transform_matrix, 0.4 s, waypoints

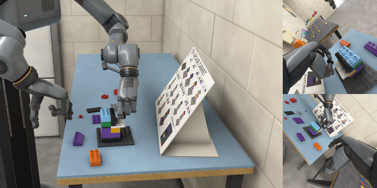R 418 -329 193, 0 0 -100, 64 76 0, 52, tips 17 0 124, 28 93 125, 6 44 75, -13 40 67. L 504 -67 101, 3 -3 -100, -42 91 -4, 4, tips 17 -31 107, 25 -56 109, 6 -45 63, -14 -43 56. Base. Camera 954 -977 617, -36 85 -39, 92 40 2
right matrix: -0.765 0.644 0.003 0.418 0.644 0.765 0.000 -0.329 -0.002 0.002 -1.000 0.193; gripper: 0.052; thumb: 0.017 0.000 0.124; index: 0.028 0.093 0.125; middle: 0.006 0.044 0.075; ring: -0.013 0.040 0.067
left matrix: -0.908 -0.417 0.031 0.504 -0.418 0.908 -0.026 -0.067 -0.017 -0.036 -0.999 0.101; gripper: 0.004; thumb: 0.017 -0.031 0.107; index: 0.025 -0.056 0.109; middle: 0.006 -0.045 0.063; ring: -0.014 -0.043 0.056
base: 0.000 0.000 0.000

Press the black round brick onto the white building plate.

right matrix: -0.765 0.644 0.003 0.418 0.644 0.765 0.001 -0.328 -0.002 0.002 -1.000 0.193; gripper: 0.053; thumb: 0.017 -0.001 0.124; middle: 0.006 0.044 0.074
left matrix: -0.937 -0.347 0.024 0.502 -0.348 0.937 -0.037 -0.073 -0.010 -0.043 -0.999 0.092; gripper: 0.000; thumb: 0.018 -0.037 0.105; index: 0.025 -0.050 0.106; ring: -0.013 -0.043 0.056
